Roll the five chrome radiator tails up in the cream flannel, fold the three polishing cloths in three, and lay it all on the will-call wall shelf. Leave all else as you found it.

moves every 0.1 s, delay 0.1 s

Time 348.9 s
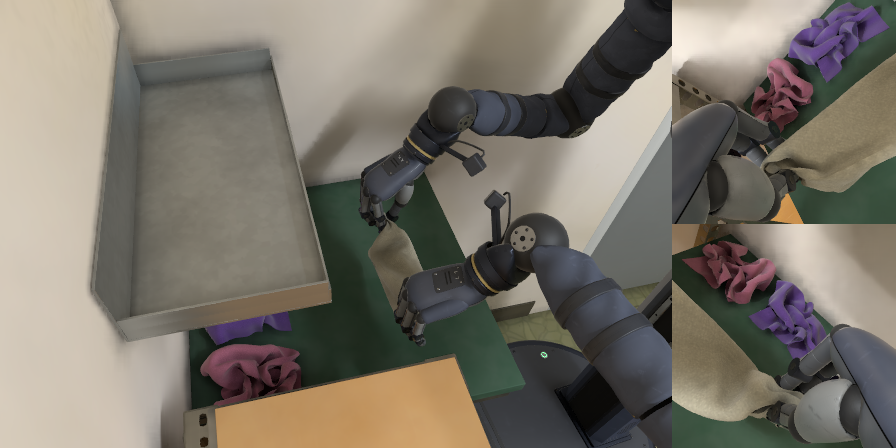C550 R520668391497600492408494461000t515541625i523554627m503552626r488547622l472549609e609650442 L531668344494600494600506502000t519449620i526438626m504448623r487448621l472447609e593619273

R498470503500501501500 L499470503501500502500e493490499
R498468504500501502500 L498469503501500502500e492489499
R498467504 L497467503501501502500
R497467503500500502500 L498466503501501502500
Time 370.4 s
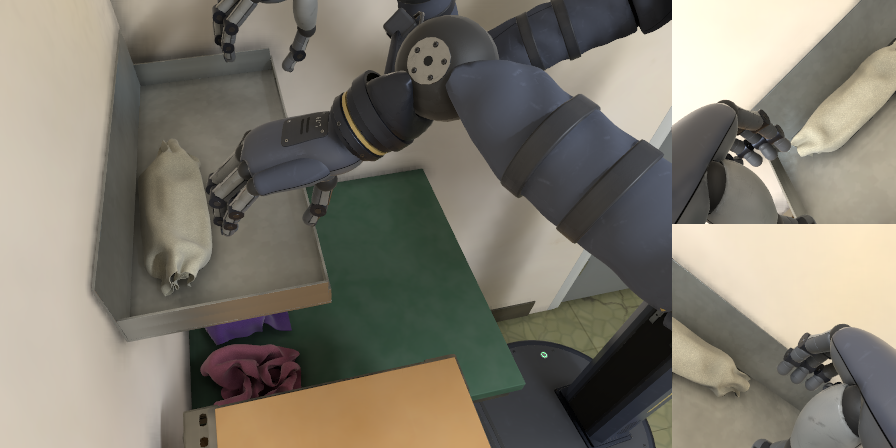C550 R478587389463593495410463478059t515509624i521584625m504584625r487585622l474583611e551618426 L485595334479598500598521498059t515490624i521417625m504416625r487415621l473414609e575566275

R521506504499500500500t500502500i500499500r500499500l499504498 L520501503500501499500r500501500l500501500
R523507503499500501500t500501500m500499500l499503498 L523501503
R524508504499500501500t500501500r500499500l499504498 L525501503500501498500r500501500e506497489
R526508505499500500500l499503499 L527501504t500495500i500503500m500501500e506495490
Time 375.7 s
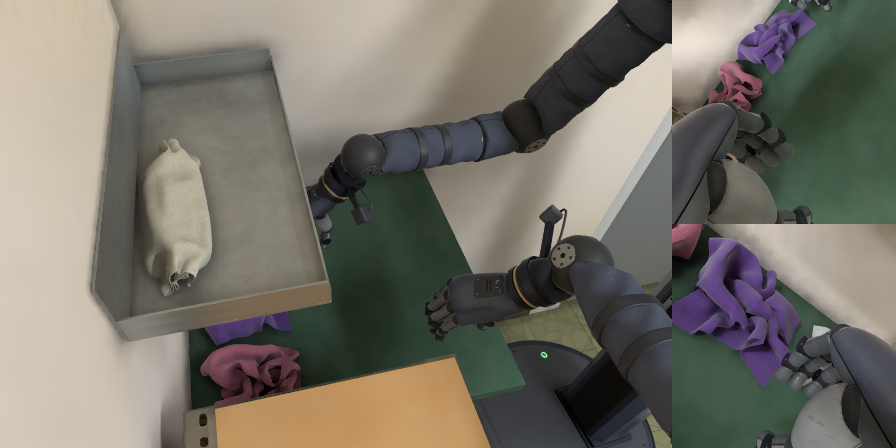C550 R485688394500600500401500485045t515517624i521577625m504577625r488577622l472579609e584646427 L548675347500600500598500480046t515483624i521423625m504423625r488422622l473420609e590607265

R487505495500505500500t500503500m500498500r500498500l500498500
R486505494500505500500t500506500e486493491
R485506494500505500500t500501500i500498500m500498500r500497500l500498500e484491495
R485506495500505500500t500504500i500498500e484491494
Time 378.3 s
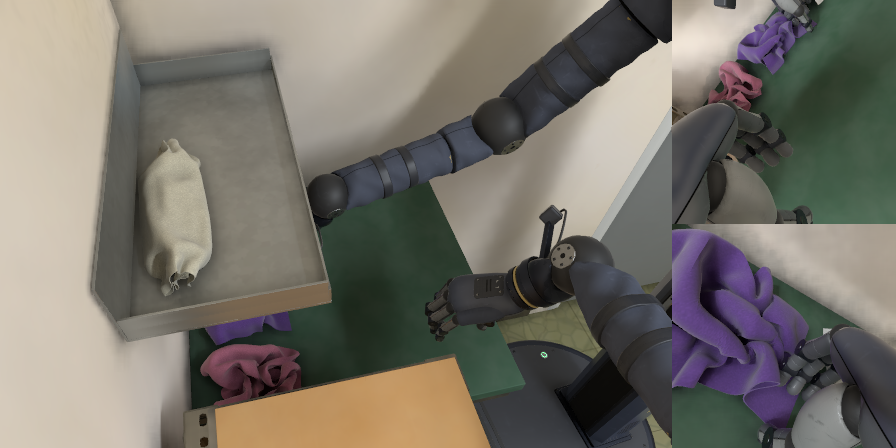C550 R470701389500600500400500503034t515522625i521571625m504572625r488572622l472574609e568637417 L548675347500600500598500480046t515483624i521423625m504423625r488422622l473420609e590607265

R500502500
hold
R500502500
hold
hold
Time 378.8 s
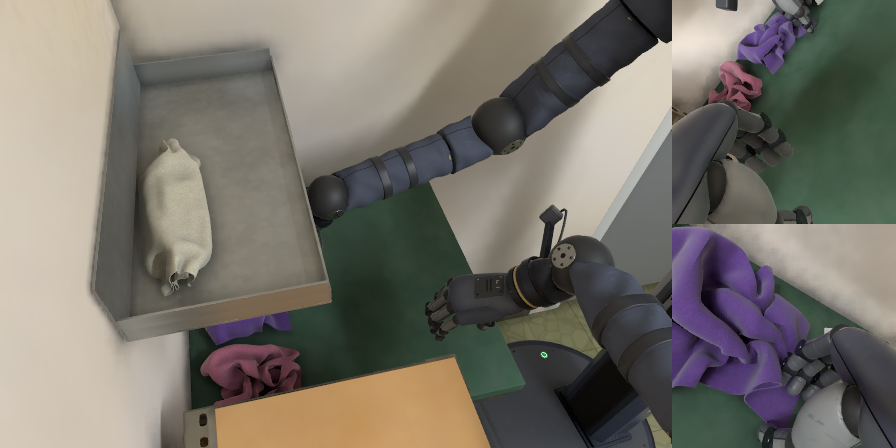C550 R470702389500600500400500503034t515522625i521571625m504571625r488572622l472574609e568637417 L549675347500600500598500480046t515483624i521423625m504423625r488422622l473420609e590607265

R500502500 L500500500
hold
Ri500501501
L500500500500500499500
Rm499501501
Ri499502500 L499500500
R500503501t500504499i500498499m500500501r500493500l500493500
R499503501t500508499i500495499m500499500r500492500
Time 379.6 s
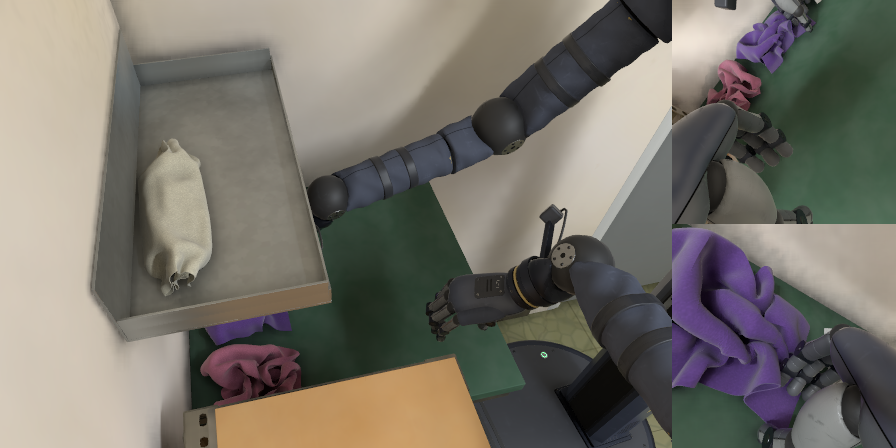C550 R470702388500600500400500503033t515522625i521570626m504571625r488572622l472574609e568637417 L549675347501600500598499480046t515483624i521423625m504423625r488422622l473420609e590606265

Rt500502500i500499500r500494500
R499502501t501509498i500496499m500498499
R498502501t500501500i500498500m500497500
Rt500502501i500497501m500496501
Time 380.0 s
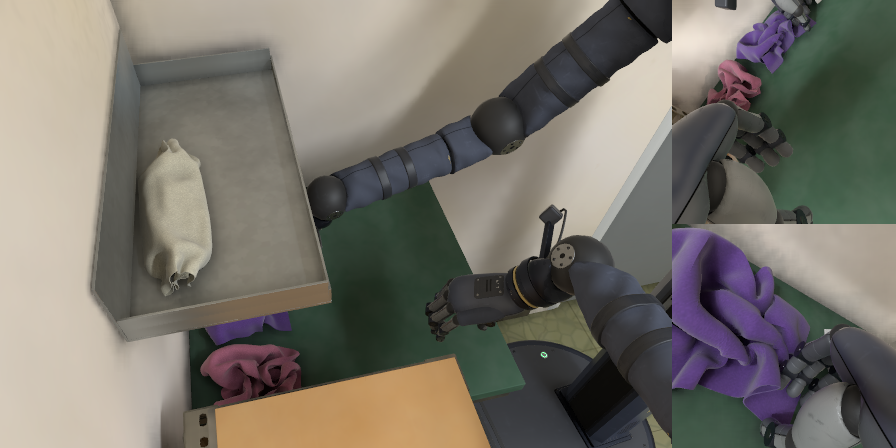C550 R470702389500600500400500503025t515528624i521567625m504569625r488565622l472567609e568637416 L549675347501600500598499480046t515483624i521423625m504423625r488422622l473420609e590606265

R499502500t499501501i500498501r500497500l501497500
R499502500i500497501m500496501
R499503501t500505500i500495500m500495500r500495500l500495500
R498503501m500495500
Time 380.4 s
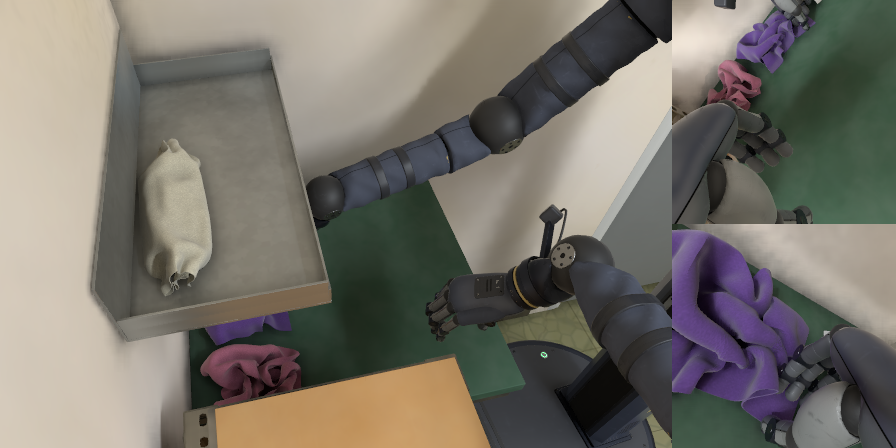C550 R469702389500600500400500503019t515530625i521563626m504565625r488563622l473565609e567636416 L549675347501600500598499480046t515483624i521423625m504423625r488422622l473420609e590606265

Rt500505500i500495500m500495500r500496500l500496500
R500503501m500495500l500497500
R500504501t500506500i500494500m500495500r500494499l500494500
R499504501t500507500i500493500m500494500r500494499l500494500
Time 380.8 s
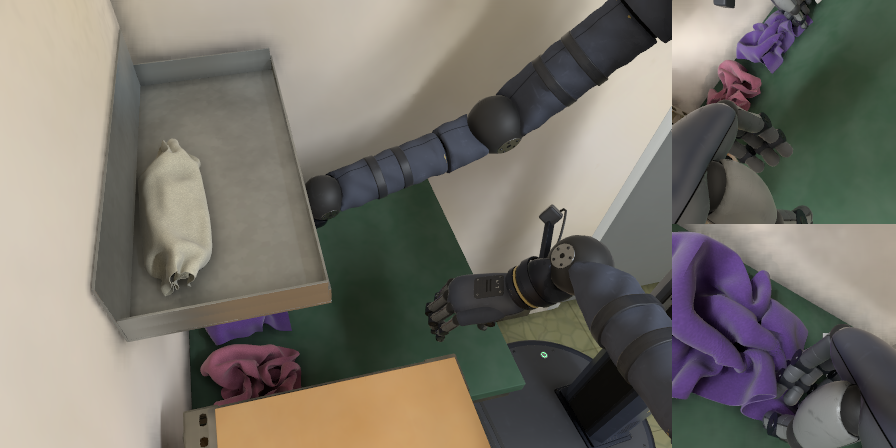C550 R468702389499600500400499503010t515534625i521558626m504560626r488558622l472560609e566635416 L549675347501600500598499480046t515483624i521423625m504423625r488422622l473420609e590606265

Rt500508499i500492499m500494499r500494500l500494500
R500504501t500503499i500491498m500494500r500496500l500494500
Rt500503498m500494499r500495500l500494500
R499503501m500494500r500495500
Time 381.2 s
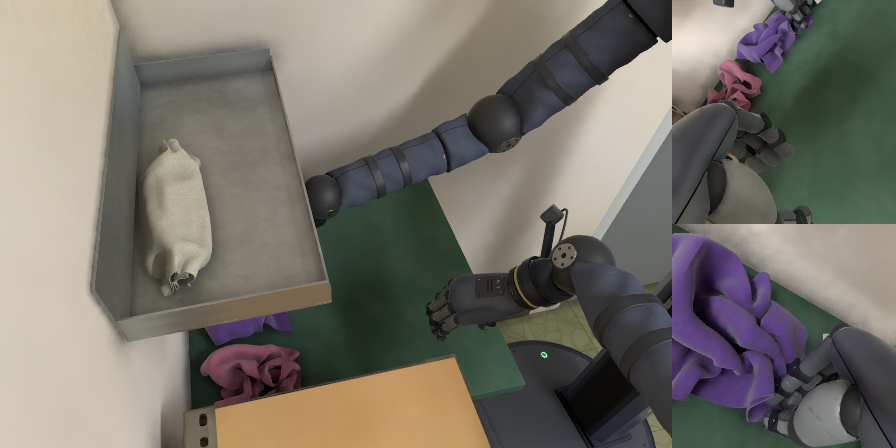C550 R468701389500600500400500503003t515535626i521551626m504554625r488552622l472553610e565635415 L549675347501600500598500480046t515483624i521423625m504423625r488422622l473420609e590606265

Rm500494500
Rt501510497i500498499m501499499
Rt502523492i499491496m501497497
Rt504534485i498484492m501494495
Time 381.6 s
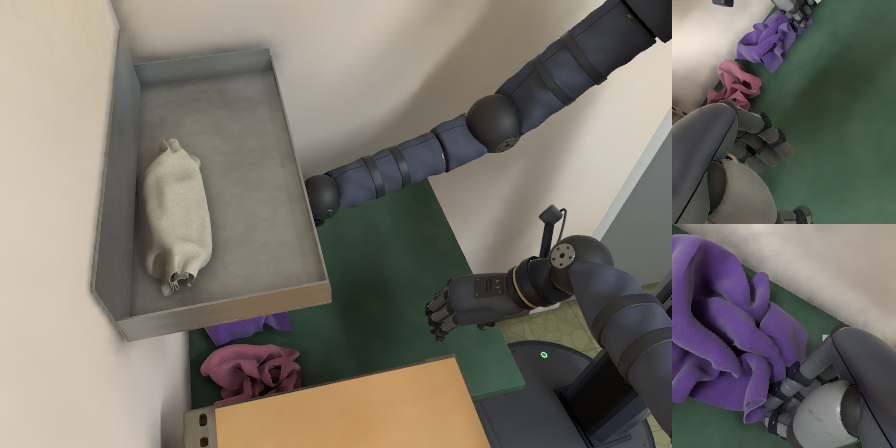C550 R467701389500600500400500503000t515535625i521548625m504549625r488547622l472549610e565634415 L549675347501600500598499480046t515483624i521423625m504423625r488422622l473420609e590606265

Rt505537482i497481491m501492496
hold
hold
Rt506532483
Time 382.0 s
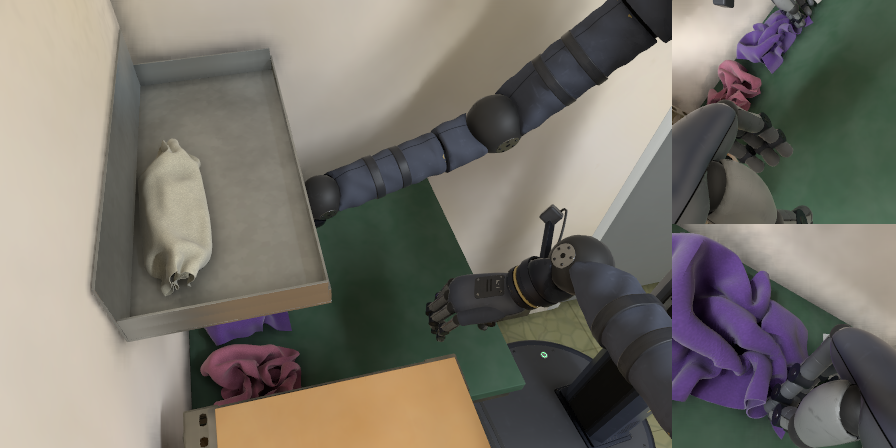C550 R467702389500600500400500503000t514541624i521543623m505550624r488547622l472549610e565635415 L549675347501600500598499480046t515483624i521423625m504423625r488422622l473420609e590606265

hold
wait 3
R501498500
R502496500
R503491501500499500500m500490495
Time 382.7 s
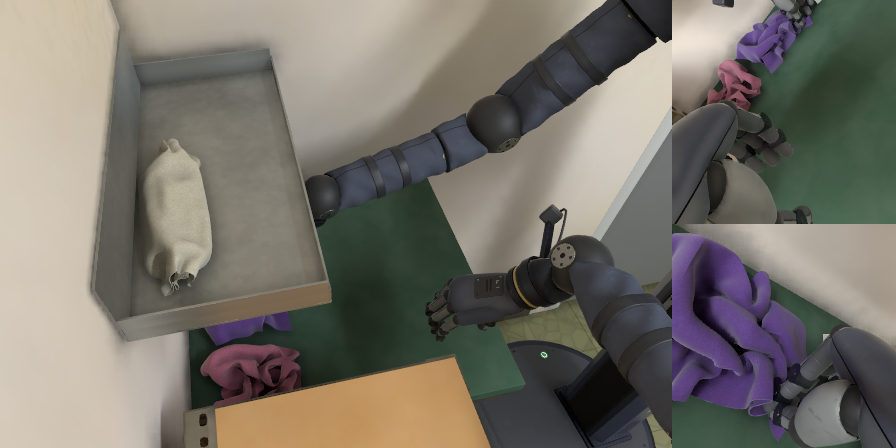C550 R468701388500600500400500503000t513542623i521544623m505551625r488547622l472549610e566635415 L549675347501600500598499480046t515483624i521423625m504423625r488422622l473420609e590606265

R504487501
R508488501500498500500
R511491501m499490495
R513493502500499500500
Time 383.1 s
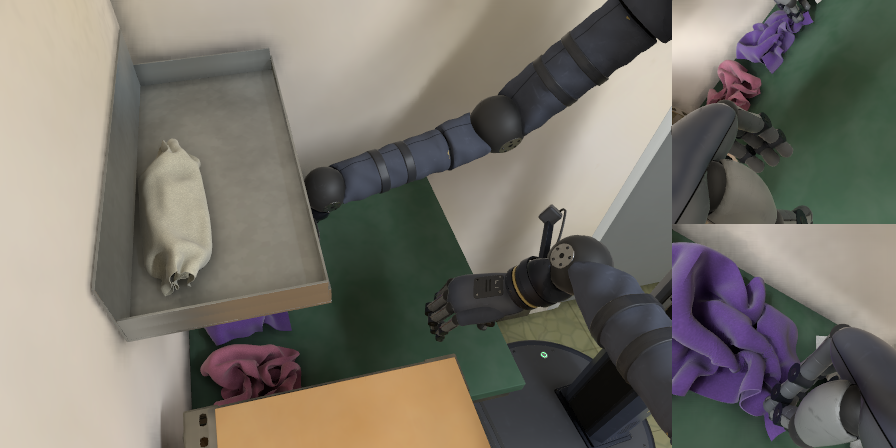C550 R470697389500600500400500501000t513542623i521544624m506551625r488547622l472549610e568637418 L549675347501600500598499480046t515483624i521423625m504423625r488422622l473420609e590606265

R513494502500499500500
R513495502500498500500
R513495502
R511496502500499500500
